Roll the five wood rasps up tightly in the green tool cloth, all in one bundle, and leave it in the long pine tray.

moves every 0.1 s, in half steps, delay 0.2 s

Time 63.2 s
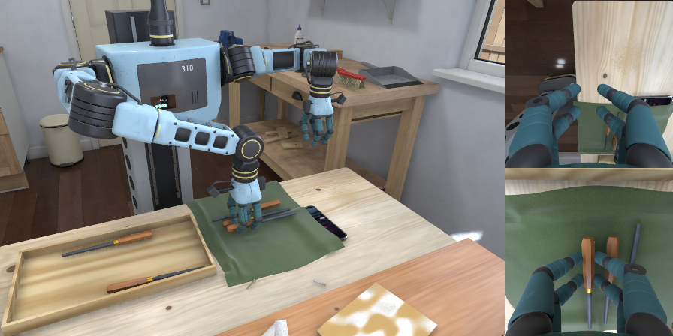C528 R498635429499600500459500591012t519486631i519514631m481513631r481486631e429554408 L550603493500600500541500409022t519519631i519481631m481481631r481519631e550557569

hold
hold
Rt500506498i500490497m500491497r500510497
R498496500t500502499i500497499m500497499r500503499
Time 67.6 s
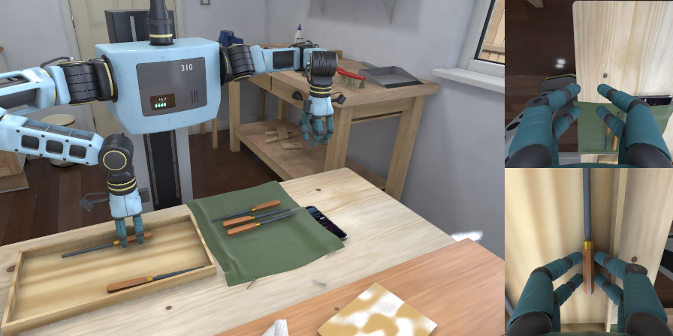C528 R431635417499600500463500593015t519484631i519515631m481515631r481484631e360554407 L550603493500600500541500409022t519519631i519481631m481481631r481519631e549557569

Rt500503498i500493497m500493497r500508497
Rt500506497i500488495m500488495r500513495
Rt500508496i500487494m500486494r500514494
R498500502t500507497i500488495m500487495
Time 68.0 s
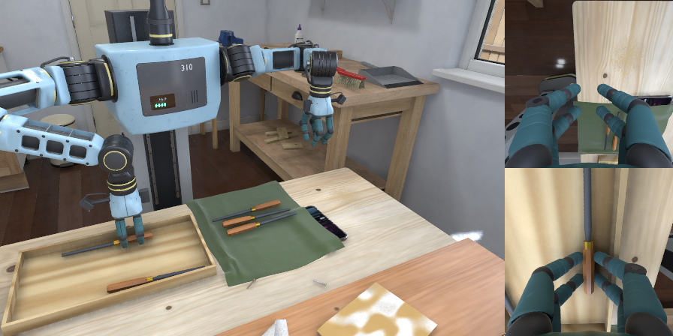C528 R431635416499600500463500593013t519485631i519514631m481514631r481485631e360554407 L550603493500600500541500409022t519519631i519481631m481481631r481519631e550557569

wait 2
R498498502
R498486502
R500470502
R504442502
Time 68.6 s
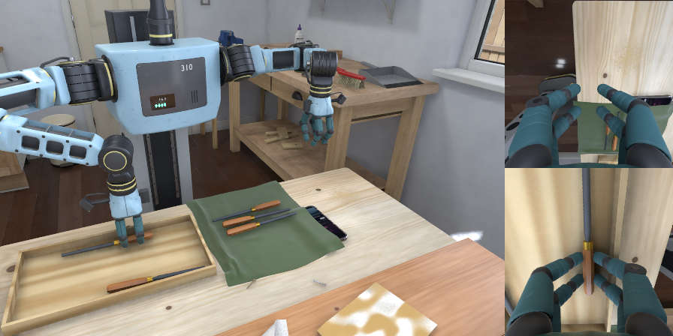C528 R431636417500600500463500593011t519486630i519513630m481514631r481486631e360554407 L550603493500600500541500409022t519519631i519481631m481481631r481519631e549557569

R515420504
R552426516
R594446529500498500500e606460457
R630470541e653458448
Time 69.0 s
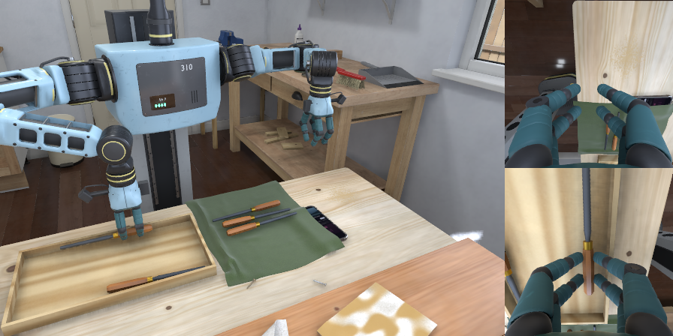C528 R431629417500600500463500593011t519486630i519513630m481514631r481486631e359552407 L550603493500600500541500409022t519519631i519481631m481481631r481519631e549557569

R649486547
R655494550
R655498552500498498500
R655498554
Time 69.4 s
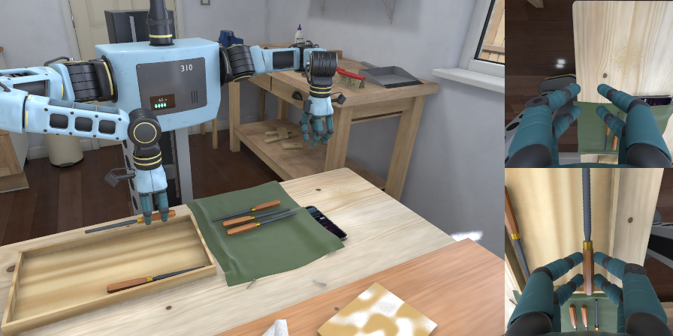C528 R448622421499600500462500592011t519486630i519513630m481514631r481486631e378546401 L550603493500600500541500409022t519519631i519481631m481481631r481519631e550557569

R657498554502496496500
R657500552e658512538
R657500552e651516550
R657500550500498496500e645518563
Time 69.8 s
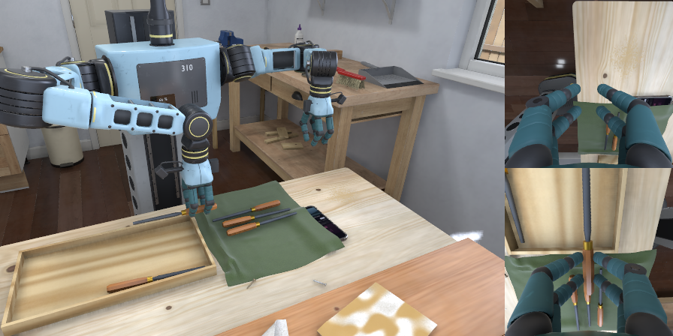C528 R473621429498600500461500592011t519486630i519513630m481514631r481486631e406546400 L550603493500600500541500409022t519519631i519481631m481481631r481519631e549557569

R655500550e636524574
R651506548500498496500e627530586
R638518546
R601542532
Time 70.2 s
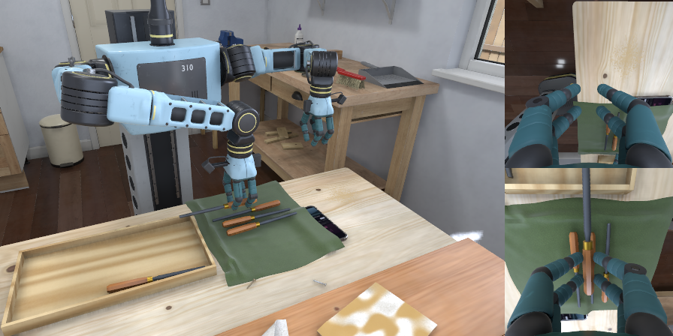C528 R498622436498600500460499592011t519486630i519513630m481514631r481486631e429548409 L550603493500600500541500409022t519519631i519481631m481481631r481519631e549557569

R559564519
R525566507
R506556501
R500534500
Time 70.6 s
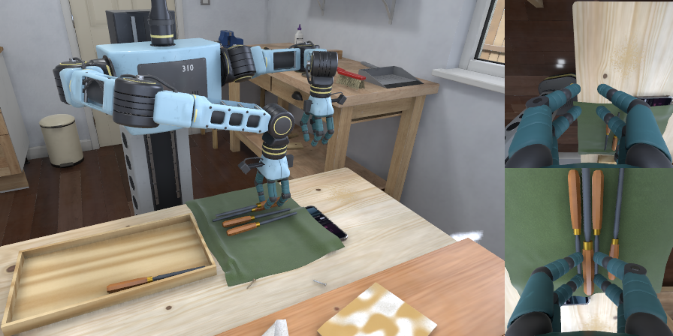C528 R516627442499600501459499591011t519486630i519513630m481514631r481486631e445555421 L551603493500600500541500409022t519519631i519481631m481481631r481519631e550557569

hold
hold
hold
hold
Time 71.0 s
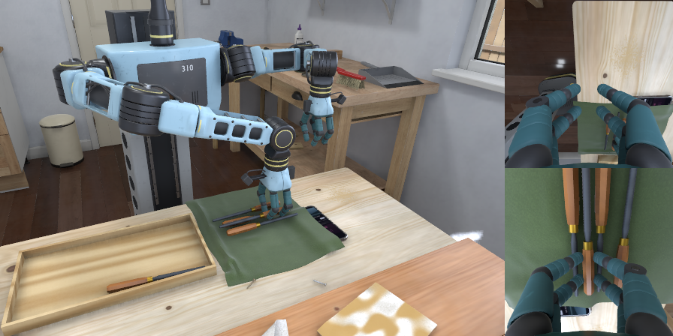C528 R517634443500600500459500591011t519486630i519513630m481514631r481486631e446558423 L550603493500600500541500409022t519519631i519481631m481481631r481519631e550557569

Rt500505499i500491497m500490497r500510497
R498494500t500502500i500497499m500497499r500503499
R498482500t500499500i500501500m500501500r500499500
R496466498t500498500i500503500m500503500r500498500
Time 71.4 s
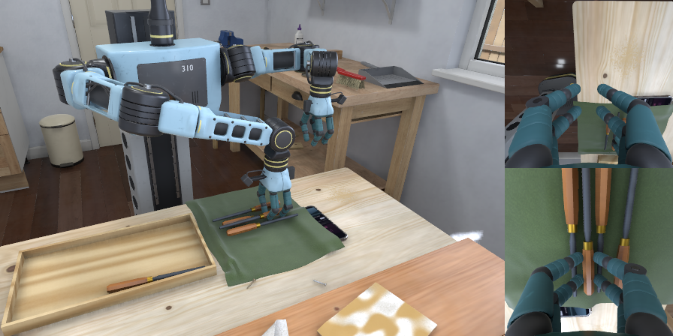C528 R517634443500600500459500591011t519486630i519513630m481514631r481486631e446559423 L550603493500600500541500409022t519519631i519481631m481481631r481519631e550557569

R485442490i500502500
R469426477
R436436451i500502500m500501500r500498500
R404460425500502500500t500499500i500502500m500502500
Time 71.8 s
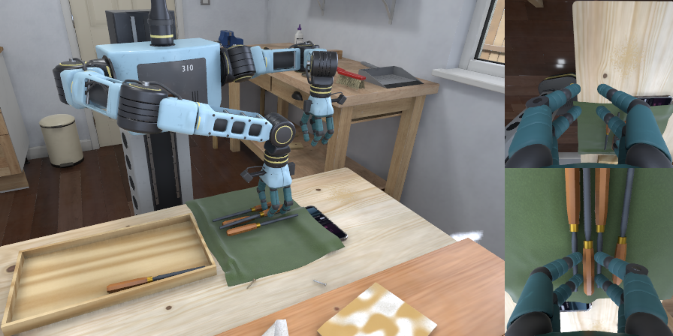C528 R517630442500600500459500591016t519484630i519516631m481516631r481484631e445556422 L550603493500600500541500409022t519519631i519481631m481481631r481519631e550557569

R378484406i500502500
R367498395500504502500t500498500i500502500
R362502394500504502500r500499500
R362504394
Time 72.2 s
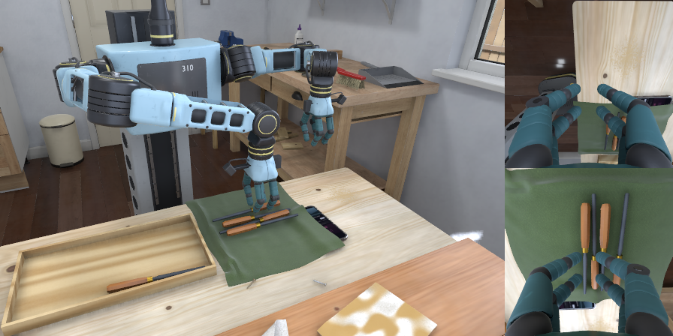C528 R505622433501600500460501592019t519483630i519517631m481518631r481482631e433550411 L550603493500600500541500409022t519519631i519481631m481481631r481519631e550557569

R362504394500504502500
R362506394t500500501e363492470
R362506394500504502500
R362506394500504502500
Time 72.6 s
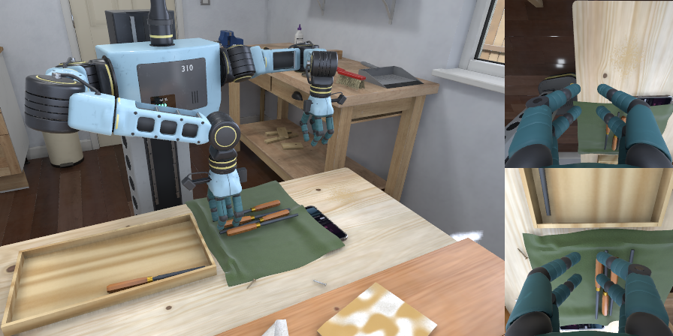C528 R484622416501600500462501592021t519481631i519519631m481519631r481481631e411549401 L550603493500600500541500409022t519519631i519481631m481481631r481519631e549557569

R360504394500504502500
R360506394500504504500
R360506394500504504500
R369506399500504502500
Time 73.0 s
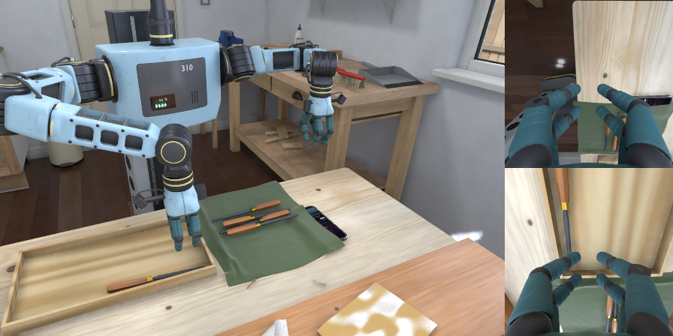C528 R464623399501600500464501593021t519481631i519519631m481519631r481481631e389548399 L550603493500600500541500409022t519519631i519481631m481481631r481519631e549557569

R402504425
hold
R474502483
hold
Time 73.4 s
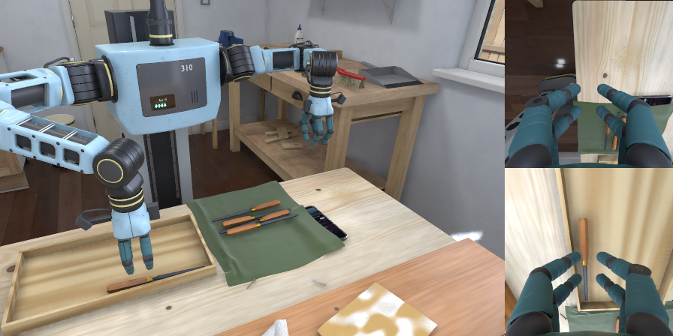C528 R444624383501600500466500594021t519481631i519519631m481519631r481481631e371551402 L550603493500600500541500409022t519519631i519481631m481481631r481519631e549557569

hold
hold
R498512500t500506500i500496500m500495500r500505500
R500526498500498500500
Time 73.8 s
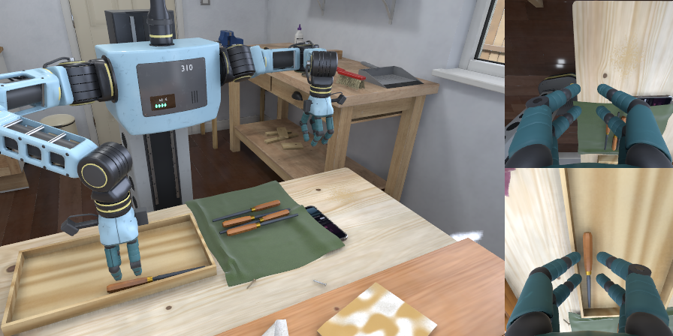C528 R441624381500600500466500594021t519481631i519519631m481519631r481481631e369551403 L550603493500600500541500409022t519519631i519481631m481481631r481519631e549557569

R500536498t500506500i500496500m500495500r500505500
R500538498t500506499i500496500m500495500r500505500e515508494
R498532502500498500500t500506500i500496500m500495500r500505500e508504497
R495524509t500506500i500496500m500495500r500505500
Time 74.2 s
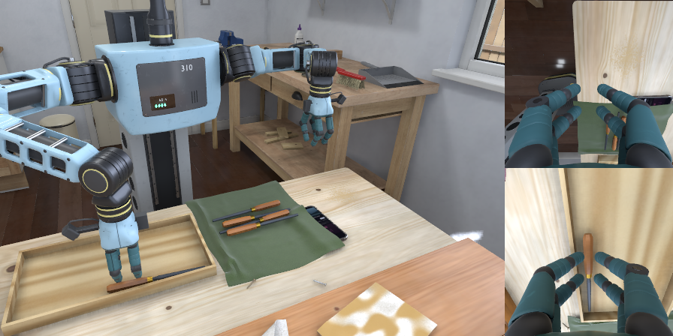C528 R441627381500600500465500594013t519487632i519515631m481515631r481485631e370552402 L550603493500600500541500409022t519519631i519481631m481481631r481519631e549557569

R494514515t500505500i500496500m500495500r500505500
R490506521t500504500i500496500m500495500r500505500
R491500523i500496500m500495500r500505500
R490496521i500496500
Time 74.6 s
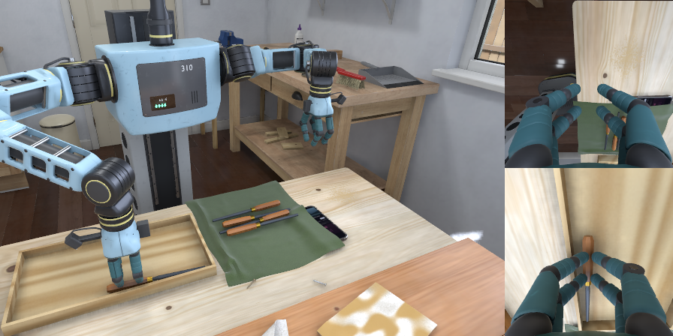C528 R440632382500600500464500593002t519493631i519511631m481509631r481490631e371553402 L550603493500600500541500409022t519519631i519481631m481481631r481519631e549557569

R493484513i500495500
R496474502i500499499r500503499
R500474498t500504498i500495498m500493497r500507497
Rt500507497i500492496m500490495r500510495
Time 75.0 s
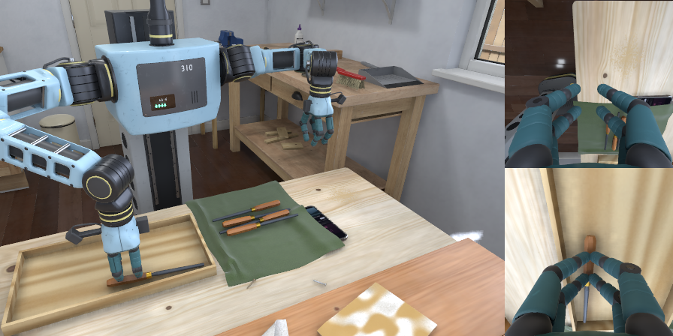C528 R439631385500600500464500593000t519495632i519509631m481507632r481493632e369553403 L550603493500600500541500409022t519519631i519481631m481481631r481519631e549557569

Rt500509495i500488494m500486493r500514493
Ri500487494m500486493r500515493
Rt500508496i500487494m500486493
hold
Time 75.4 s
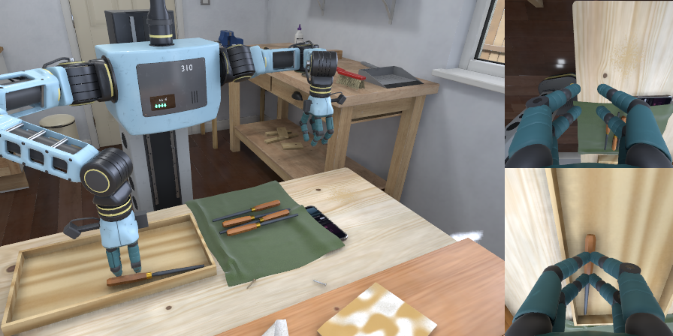C528 R439628384500600500464500593000t519497631i519508631m481505631r481494631e368552403 L550603493500600500541500409022t519519631i519481631m481481631r481519631e549557569

Rr500514493
R496504502498508500500t500501498i500494497m500494496r500506496
R494512503498516500500t500490500i500505499m500507499r500493499
R495522505t500483501i500513501m500515500r500485500
R496528502500510500500t500484501i500514501m500516500r500484500
R498532502m500512501r500488501
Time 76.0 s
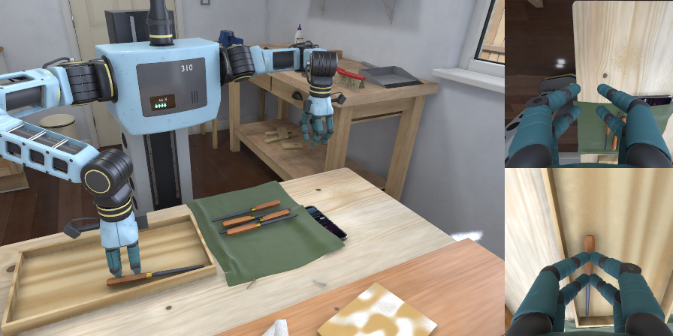C528 R439629384500600500469500595001t519492630i519509630m481508630r481492631e368552403 L550603493500600500541500409022t519519631i519481631m481481631r481519631e549557569

R498532500t500496500
R498524502i500502500m500502500r500498500
hold
hold
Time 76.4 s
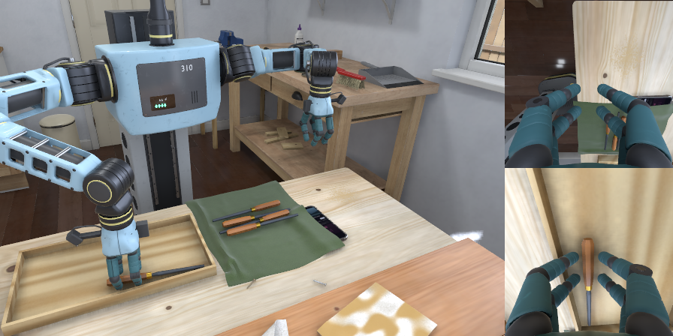C528 R439634385500600500472500596027t519479631i519521631m481521631r481479631e369554403 L550603493500600500541500409022t519519631i519481631m481481631r481519631e549557569

Rt500501500i500499500m500499500r500501500
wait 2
Rt500506500i500494500m500495500r500505500
R498500500r500505500
Rt500506500i500494500m500495500r500505500
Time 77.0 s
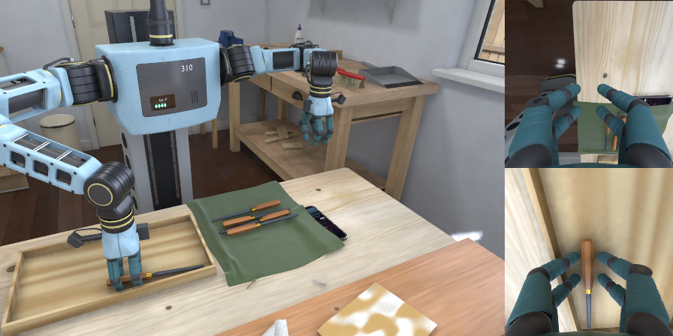C528 R439635385500600500472500596025t519480631i519521631m481521631r481479631e369554403 L550603493500600500541500409022t519519631i519481631m481481631r481519631e549557569

Rt500506500i500494500m500495500r500505500
Rt500503500i500497500m500495500r500505500
Rt500500499i500499500m500495500r500506500
Rt500504499i500494498m500497499r500504499
Rt500507497i500489496m500492497r500509496
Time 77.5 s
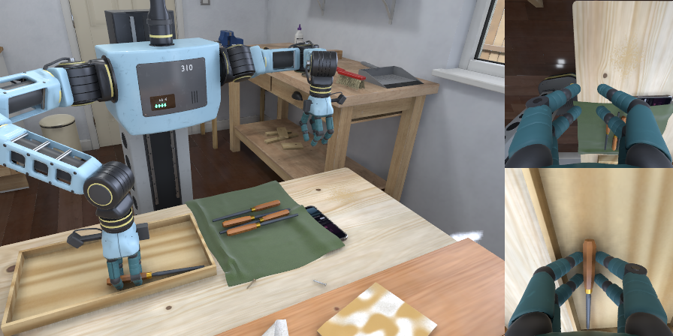C528 R439635385500600500472500596014t519486632i519516632m481515631r481485632e369554403 L550603493500600500541500409022t519519631i519481631m481481631r481519631e549557569

Rt500511496i500484494m500487494r500513494
Ri500484494r500513494
Ri500485494
hold
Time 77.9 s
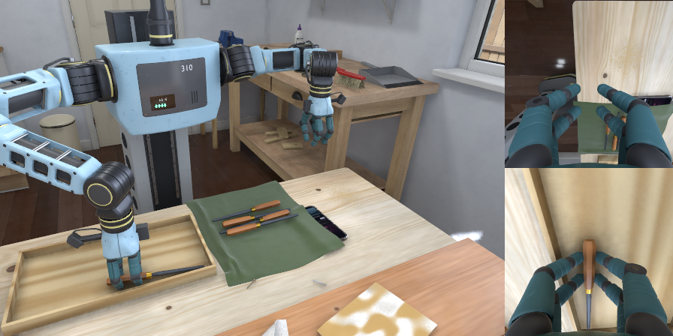C528 R439635385500600500472500596012t519487631i519515632m481514631r481486631e369554403 L550603493500600500541500409022t519519631i519481631m481481631r481519631e549557569

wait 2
R500492500
R500478500
R505452505
R512424513e498474502
R534418534500498500500e518468496
